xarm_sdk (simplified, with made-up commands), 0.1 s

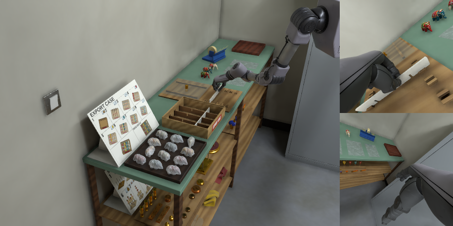R 507 -299 345, 0 0 -100, 100 0 0, 96, tips 15 -12 123, 26 105 124, 5 106 125, -16 106 122, -40 102 103. L 548 413 47, 10 10 -99, -67 -73 -14, 0, tips 15 -40 123, 21 -53 125, 5 -52 125, -11 -40 63, -27 -38 57. Base. Camera -1355 1194 1081, 84 -20 -51, -23 -97 0
right.set_servo_cartesian([507.4, -298.7, 345.1, -180.0, 0.0, 90.0])
right.set_gripper_position(850)
right.move_thumb(15.0, -12.0, 123.1)
right.move_index(25.9, 105.4, 124.4)
right.move_middle(5.0, 106.3, 125.3)
right.move_ring(-16.1, 106.2, 121.7)
right.move_little(-39.7, 102.0, 103.2)
left.set_servo_cartesian([548.0, 413.3, 47.1, -171.9, -0.2, -42.5])
left.set_gripper_position(0)
left.move_thumb(14.6, -40.1, 122.9)
left.move_index(21.0, -53.0, 124.7)
left.move_middle(5.0, -52.2, 124.6)
left.move_ring(-11.4, -40.2, 63.0)
left.move_little(-27.1, -37.5, 57.0)
base.move(0.0, 0.0, 0.0)

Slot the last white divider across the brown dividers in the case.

right.set_servo_cartesian([507.3, -298.6, 345.1, -180.0, 0.0, 90.0])
left.set_servo_cartesian([548.0, 413.3, 73.1, -171.9, -0.2, -42.5])
left.move_thumb(21.1, -77.3, 99.6)
left.move_index(18.9, -31.9, 113.6)
left.move_middle(5.0, -32.1, 111.6)
left.move_ring(-11.4, -40.2, 60.9)
left.move_little(-27.0, -37.5, 55.8)
base.move(0.0, 0.1, 0.0)
